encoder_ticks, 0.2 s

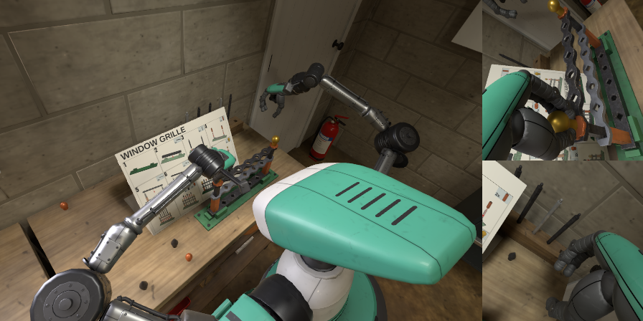R joints 8 108 29 103 100 -71 22, 522 -385 274, 2 2 -100, 100 1 2, 35, tips 15 22 124, 24 72 125, 6 72 125, -10 40 66, -21 39 59. L joints 119 36 -81 118 93 -61 9, 434 -55 215, 21 -2 -98, -26 96 -7, 9, tips 15 -33 124, 24 -56 125, 7 -58 125, -10 -40 59, -20 -38 56. Torso joints 156. Base. Camera 98 322 815, 41 -57 -71, -71 -69 15
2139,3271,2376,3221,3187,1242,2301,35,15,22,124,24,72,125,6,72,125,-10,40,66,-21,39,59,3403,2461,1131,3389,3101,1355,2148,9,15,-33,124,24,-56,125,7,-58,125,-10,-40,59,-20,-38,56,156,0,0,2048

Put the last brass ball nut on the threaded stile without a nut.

2139,3271,2376,3221,3187,1242,2301,35,14,21,124,24,71,126,6,71,125,-10,40,66,-22,40,59,3404,2461,1131,3389,3100,1355,2148,7,15,-33,124,24,-56,126,7,-58,125,-10,-40,59,-20,-38,57,156,0,0,2048
